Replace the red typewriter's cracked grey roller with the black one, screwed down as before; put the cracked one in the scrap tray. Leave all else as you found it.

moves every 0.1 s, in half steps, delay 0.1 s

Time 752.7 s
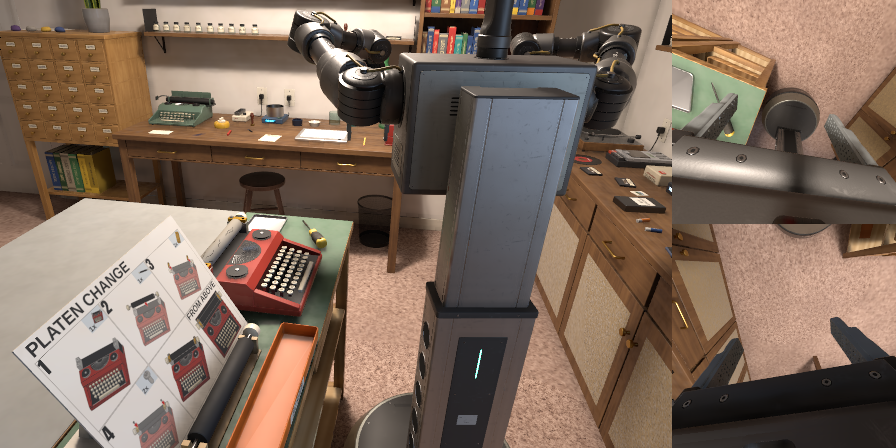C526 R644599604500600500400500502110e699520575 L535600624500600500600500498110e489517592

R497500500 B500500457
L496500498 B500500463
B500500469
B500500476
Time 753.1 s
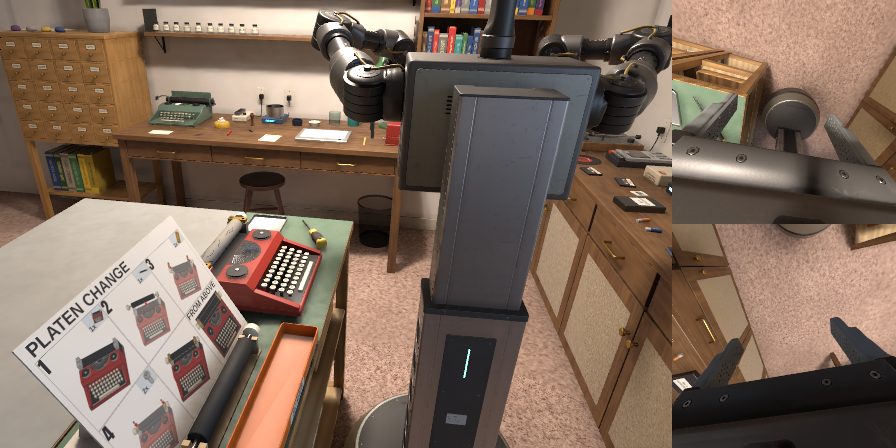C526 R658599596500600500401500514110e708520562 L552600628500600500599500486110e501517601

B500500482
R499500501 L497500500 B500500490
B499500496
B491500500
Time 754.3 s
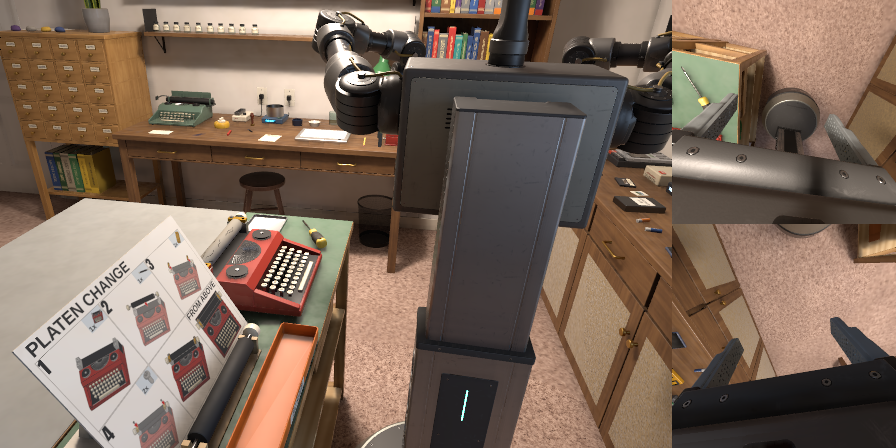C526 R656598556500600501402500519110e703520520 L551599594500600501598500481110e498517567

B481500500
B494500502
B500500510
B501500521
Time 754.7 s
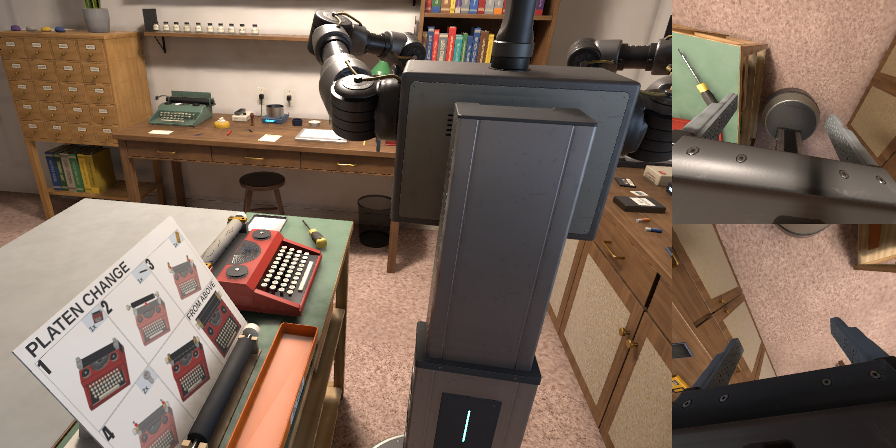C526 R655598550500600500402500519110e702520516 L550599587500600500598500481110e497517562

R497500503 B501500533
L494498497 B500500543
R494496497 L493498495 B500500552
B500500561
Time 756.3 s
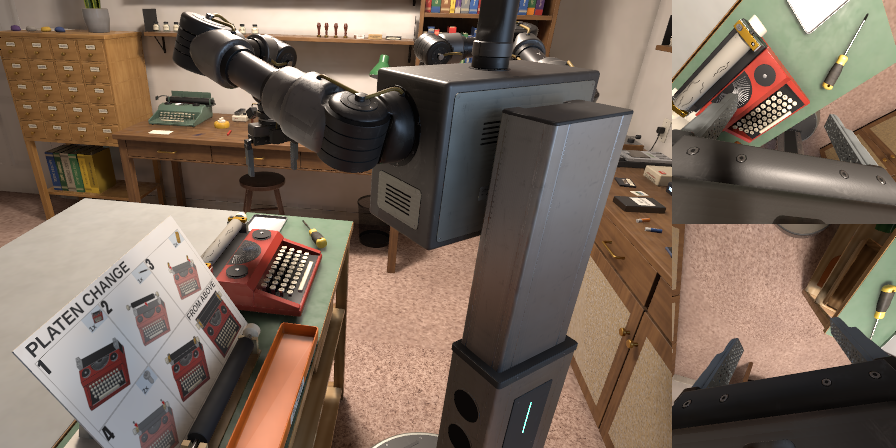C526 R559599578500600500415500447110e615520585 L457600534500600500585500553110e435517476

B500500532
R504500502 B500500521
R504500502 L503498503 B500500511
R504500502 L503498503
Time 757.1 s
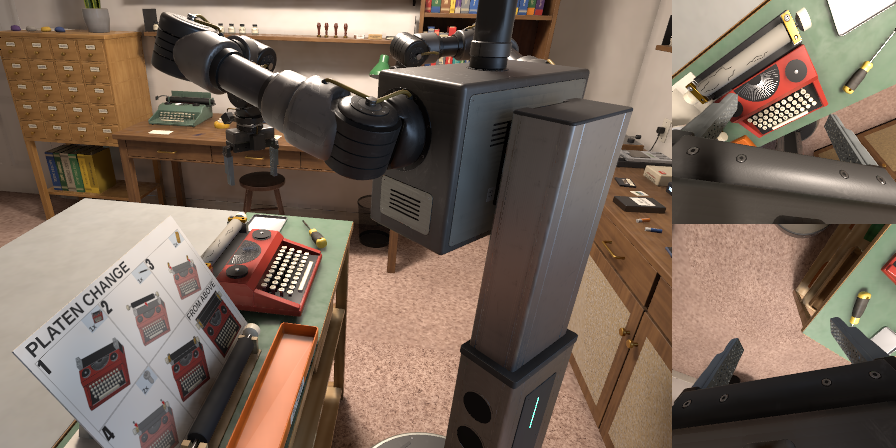C526 R548599577500600500420500440110e606520588 L450600524500600500580500560110e433517467

hold
hold
R493504498500490500460e492490497 L501498501501512499460e502490496
R483508494500476500460e482476492 L501494501504526499460
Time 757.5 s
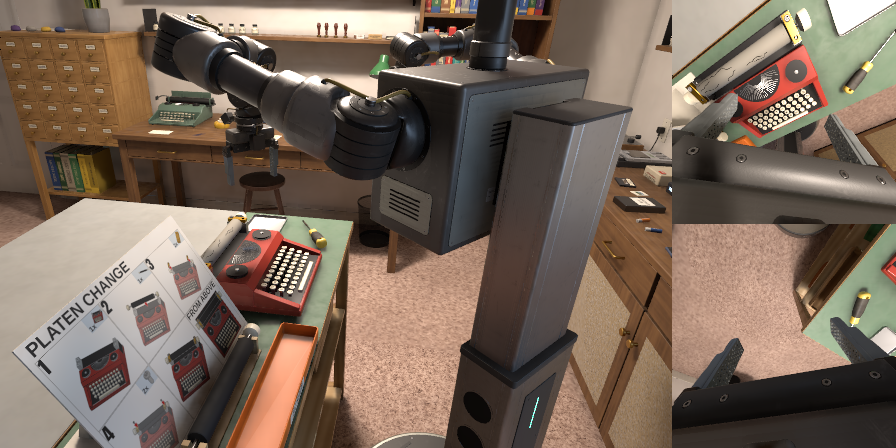C526 R548599577500600500420500440110e606520588 L450600524500600500580500560110e433517467

R465514489500452500460e461460484 L500488503509550498460
R451520485500432500460e444460481 L499484501511572498460
R441526483500418500472e434480482 L500482503514590498465
R433532480500406500500e428500484 L501478507518598499500
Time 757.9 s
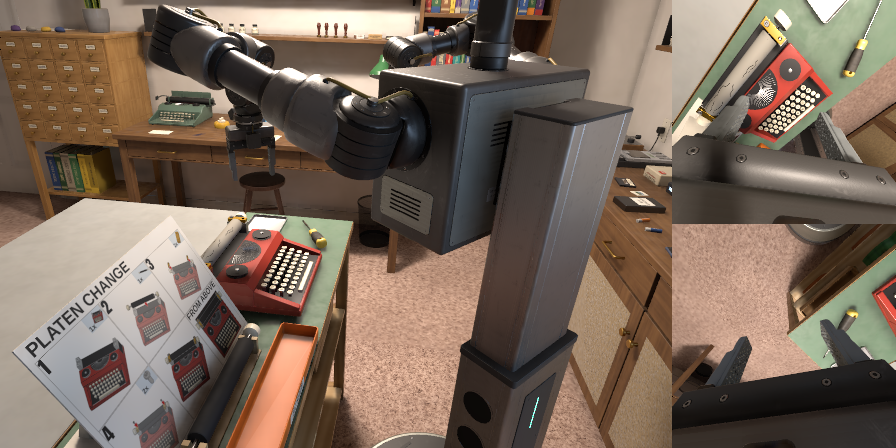C526 R542602575500600500443500418080e598514585 L450598524502600505595496530077e432514464

R433534480500402500500e427510483 L501478507521600502500
R431532479500400503500e426510479 L504478507522602507500
R431532479500402503500e430520480 L503478506522602509500
R431532479500402500500 L503476506525602512500
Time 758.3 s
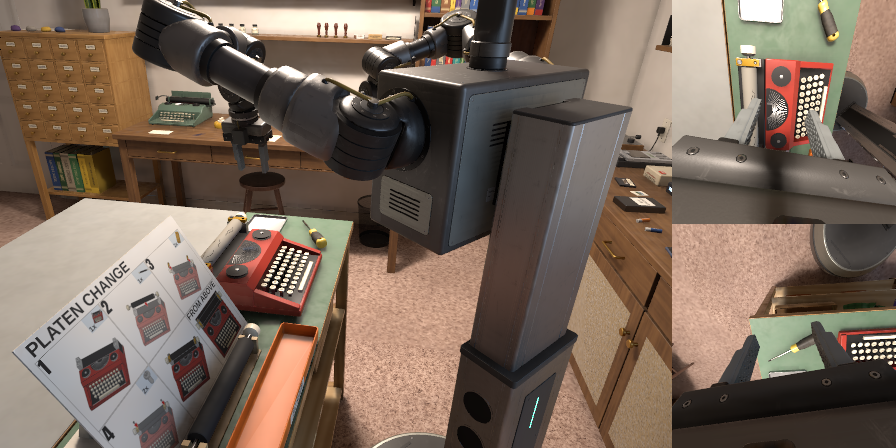C526 R525610570500600500519500402066e579516580 L451593526508598517587501450056e429510455

R433534480500402500500 L501476504526600514500
R433534480501402501500 L501478504528598515500e493486466
R430532480501400501500 L503478506529600520500
R431532479501400501500e428508455 L503476506529598522500
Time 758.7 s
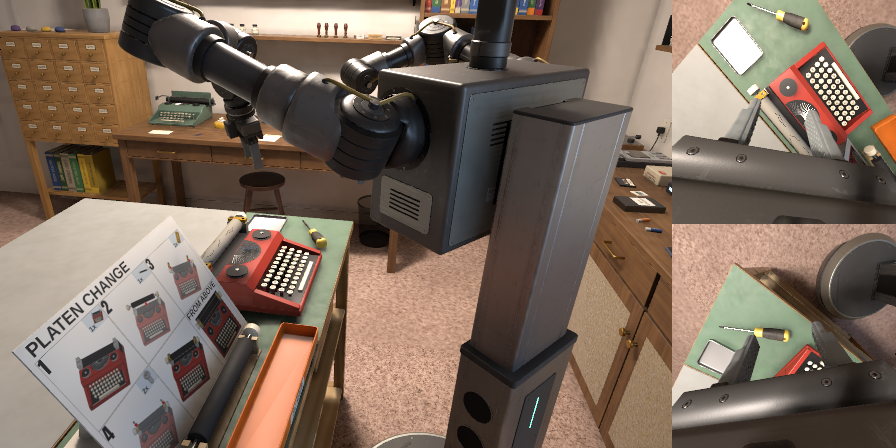C526 R511617566501600500579499439066e563519573 L451588527514595527530522407056e428507448

R434534479500402503500e431510452 L503478506529588522500
R434540482500404500500e434522452 L501480504527578521500
R438558483501412501500e439554461 L501488501521556516500
R447578484501424501500e452576471 L500490503512536510500
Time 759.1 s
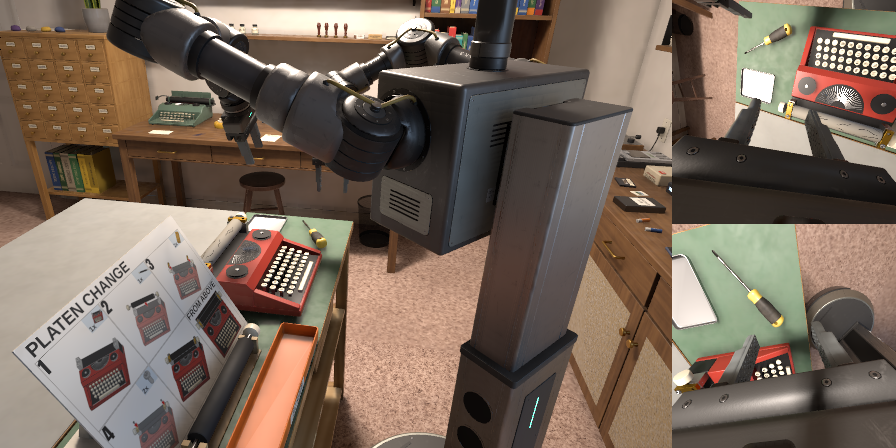C526 R497625562501600500600499505066e549525563 L451584528519591536468540414056e426506442

R468590492499452501500e467588482 L501496501505518506500
R486584499500478503500e485580492 L503498503
R497566500501492501500e492566500
R503540500e500542500
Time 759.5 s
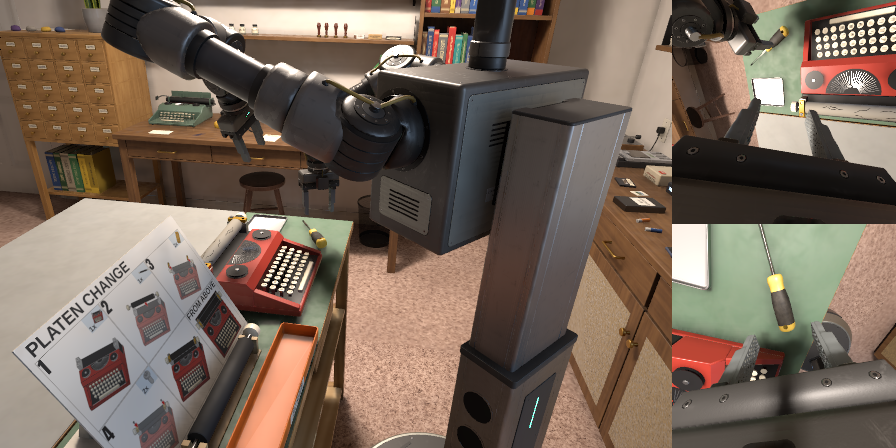C526 R490642560500600500594500535066e544541560 L451583528520591537457542420056e426505442

R503518500e504522502
R500502500
hold
hold
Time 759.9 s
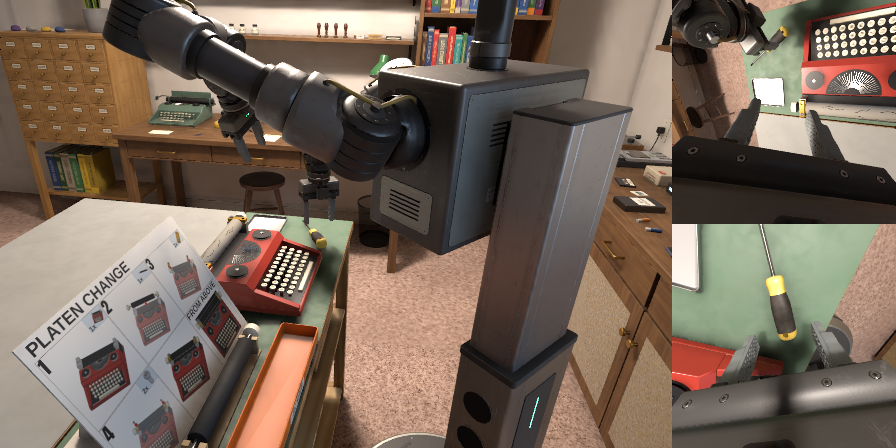C526 R491646560500600500594500535066e544544560 L451583528520591537457542420056e426505442

hold
hold
R499512501
R499524501
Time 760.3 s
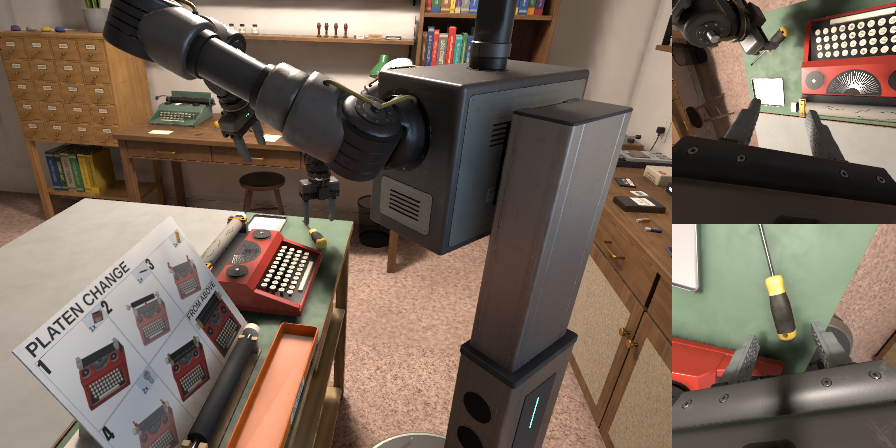C526 R491646560500600500594500535066e544544560 L451583528520591537457542420056e426505442

R499542501
R499554501e496554490
R501560501
R503554500
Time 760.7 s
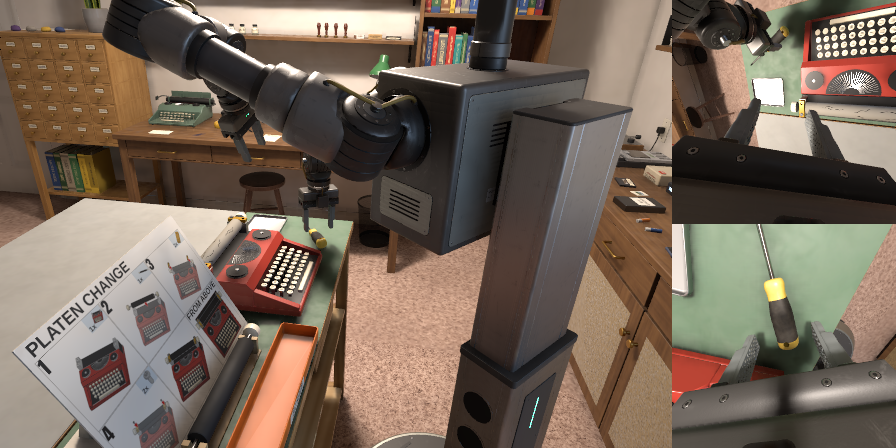C526 R490656560500600500594500535066e543555558 L451583528520591537457542420056e426505442

R500542500
R499530499
R500516500
hold
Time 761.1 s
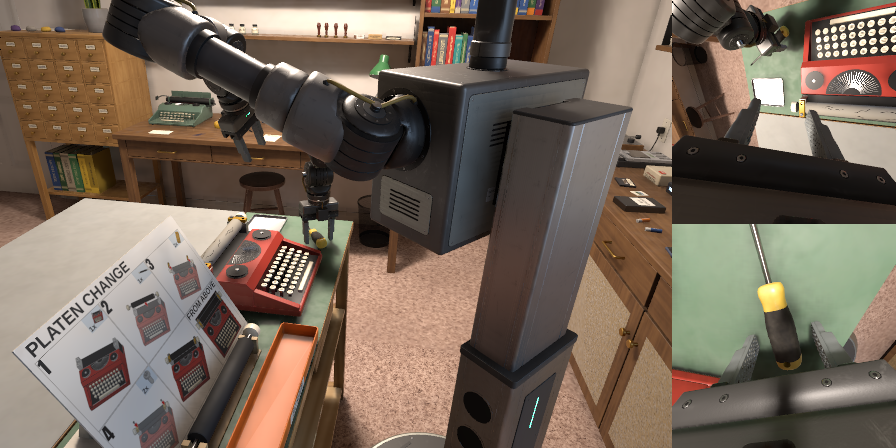C526 R490664560500600500594500535066e542560556 L451583528520591537457542420056e426505442

hold
R500500500500500500460
R500500500500500500460
R501500499500500500460
hold
R500498500
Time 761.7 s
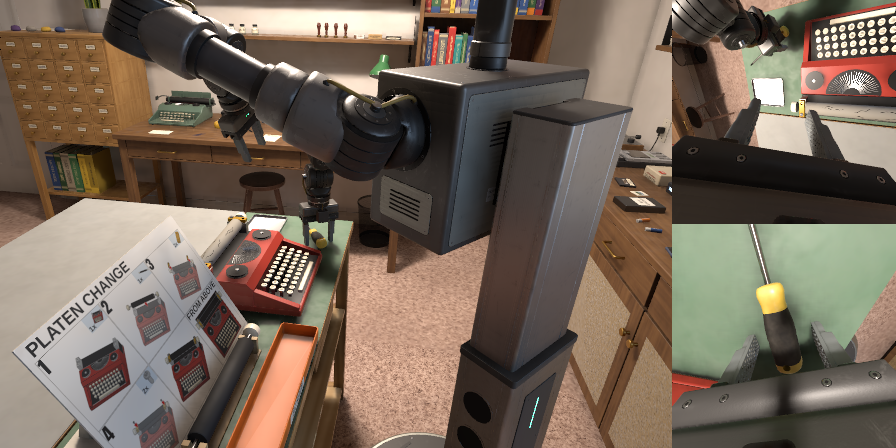C526 R491664560500600500594500535066e542560556 L451583528520591537457542420056e426505442

hold
hold
R500500500500500500460
R500500500500500500461
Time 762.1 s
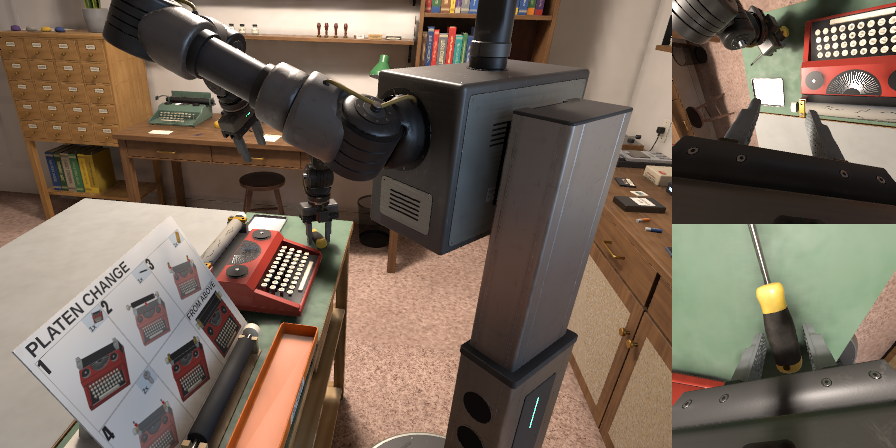C526 R491664560500600500594500535034e542560556 L451583528520591537457542420056e426505442

hold
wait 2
R500488500
R500470500
R500444500499500501500
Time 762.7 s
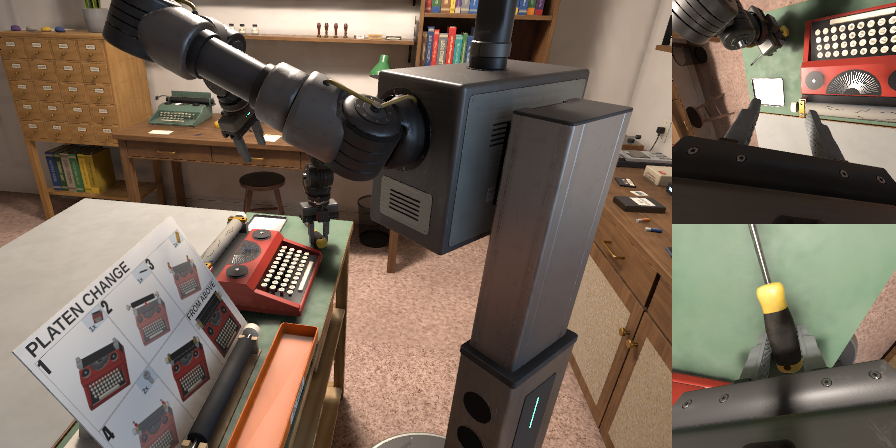C526 R490662560500600500594500535033e542558557 L451583528520591537457542420056e426505442

R501422499496502501500
R500406500488510505500
R499402499478518509500
R497408500464528514500
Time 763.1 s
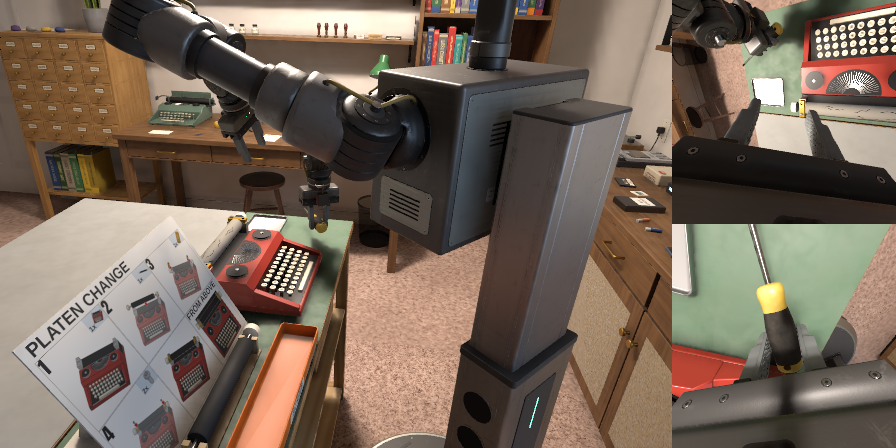C526 R490646560497600495595504530033e548546565 L451583528520591537457542420056e426505442

R497414497453536516500
R496420498447540513500 L510498507
R496420498444540511500 L519496515
R496418498443538509500 L536492527
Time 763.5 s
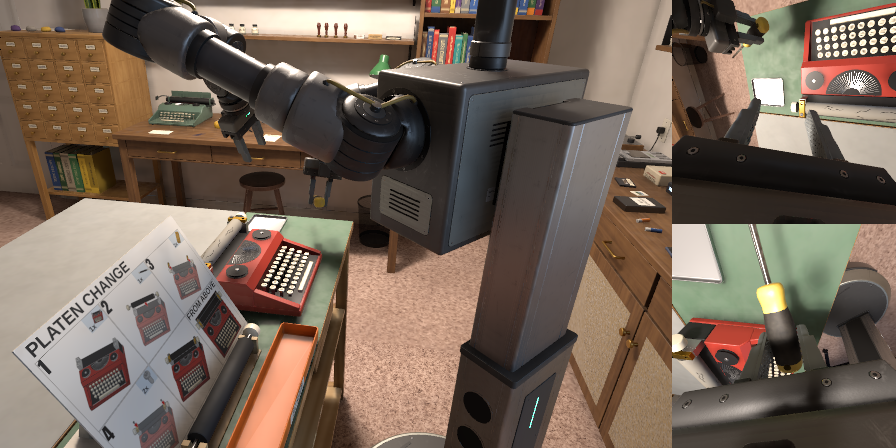C526 R489628559482592466598519501033e562544576 L453583529520591537457542420056e427505444

R497418500442536505500 L552490539
R497416500439532502500 L570486552
R497416500441530500500 L578486558e538484568
R499424501445526499500 L581486561e545482573
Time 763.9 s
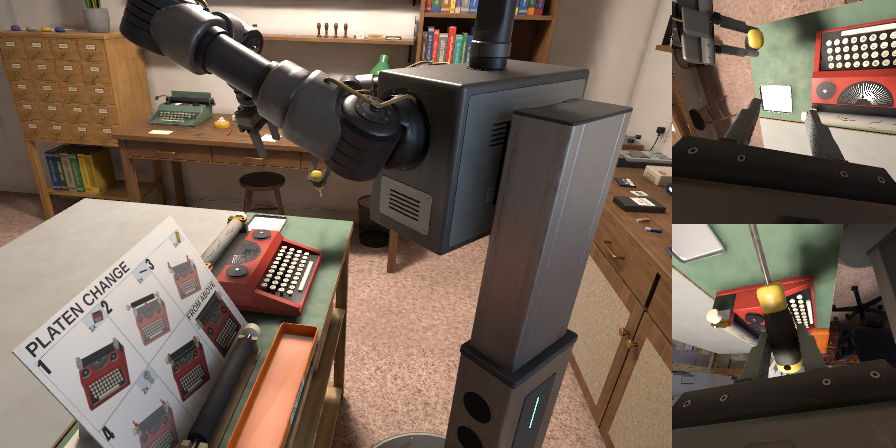C526 R488613559469574440595517472033e569547580 L462581536520591537457542420056e431504452

R499434501452520498500 L580484560e548486570
R499452501465512497500 L574486554e547490563
R499470499479506498500 L562488544e542492551
R497486497489502500500 L543490531501500499500e530494535
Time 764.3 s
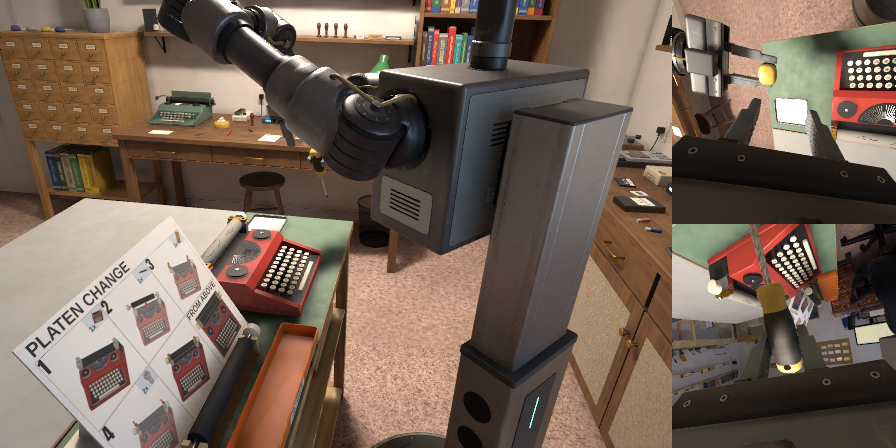C526 R488599560460551424589502455033e573550582 L479578549519591537457542420056e441501467

R499496499 L526494519
L512498508
hold
hold
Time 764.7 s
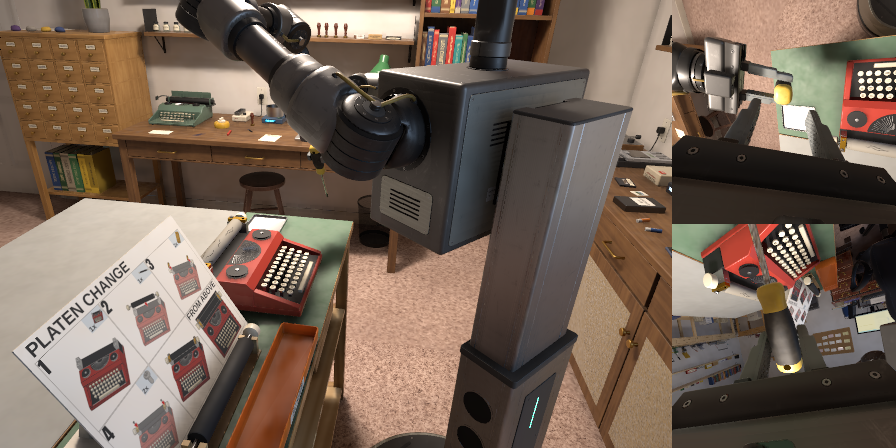C526 R488597560459547422589500454033e573550581 L485577554520591537458542420056e445500472

hold
hold
L503510506
L504522510
L509540516500498503500
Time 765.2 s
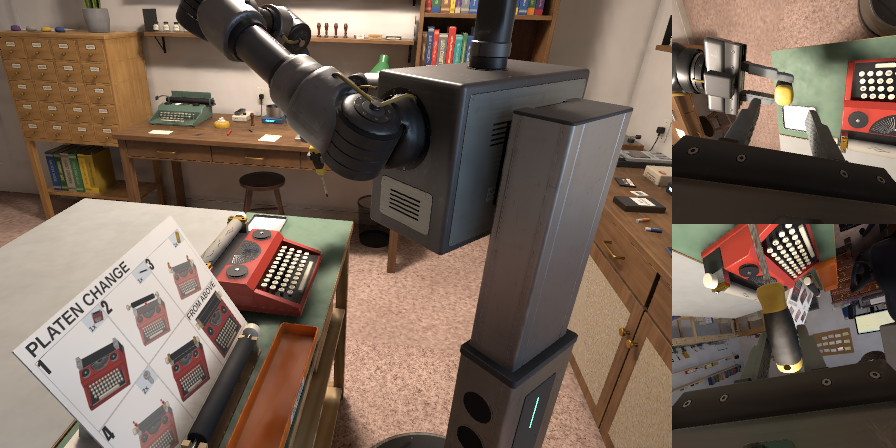C526 R488597559459548422589500454033e573550581 L485578554520591537458542420056e445500473

L512550522
L513558523
L512558525
L512558522
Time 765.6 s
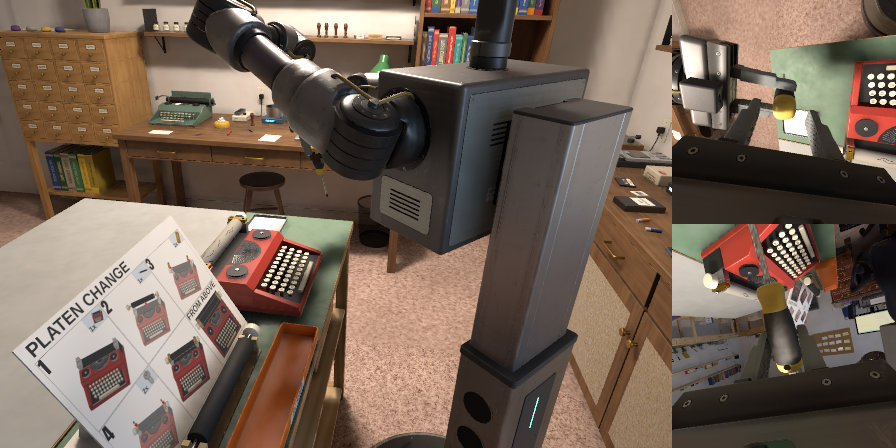C526 R488597560459548422589500454033e573550581 L488590560519591537458542420056e448509481

L510556523
L511544517e512526522
L507528513
L504514504
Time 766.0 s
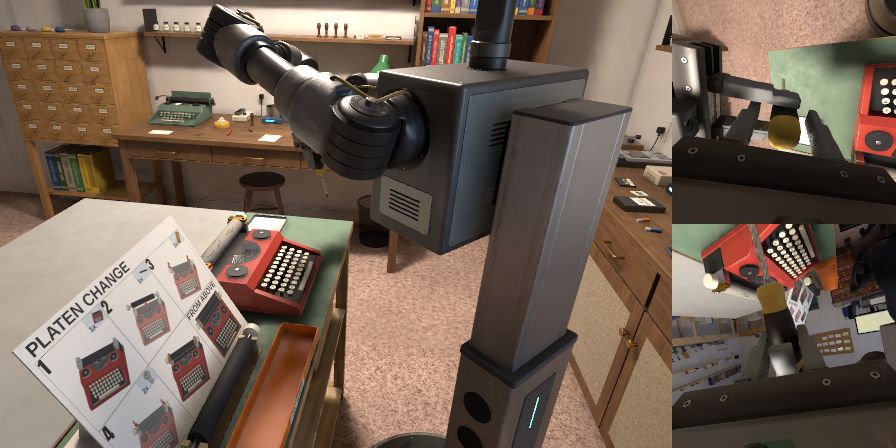C526 R488598560459548422589500454033e573550581 L490600564519591537458542420056e450515486

hold
hold
L499498499500500500460
L500498500500500500460
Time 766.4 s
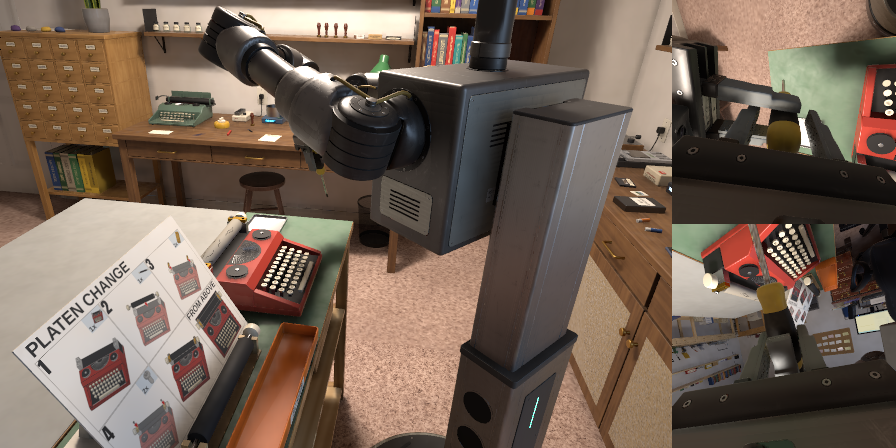C526 R488597560459548422589500454033e573550581 L490601564519591537458542420056e450515486

L501500501500500500460
L500500500500500500460
L500500500500500500465
hold
